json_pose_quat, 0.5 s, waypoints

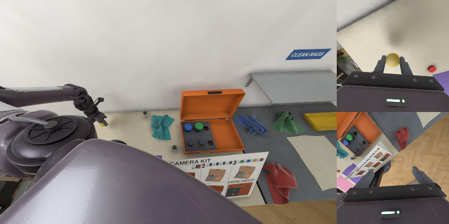R 379 -342 538, 0 0 -100, 0 -100 0, 110. L 208 605 83, 0 1 -100, 13 -99 -1, 39. Base. Head 32 54. Camera 114 40 736, 50 30 -81, 52 -85 0
{"right": {"position": [0.379, -0.342, 0.538], "rotation": [0.000, 1.000, 0.000, -0.001], "gripper": 0.110}, "left": {"position": [0.208, 0.605, 0.083], "rotation": [0.003, -0.998, -0.065, -0.002], "gripper": 0.039}, "base": [0.000, 0.000, 0.000], "head": [0.550, 0.949]}

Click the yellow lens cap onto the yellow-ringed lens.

{"right": {"position": [0.379, -0.342, 0.537], "rotation": [-0.001, 1.000, 0.000, -0.001]}, "left": {"position": [0.272, 0.420, 0.101], "rotation": [0.002, -1.000, 0.019, 0.001], "gripper": 0.026}, "head": [0.548, 0.948]}
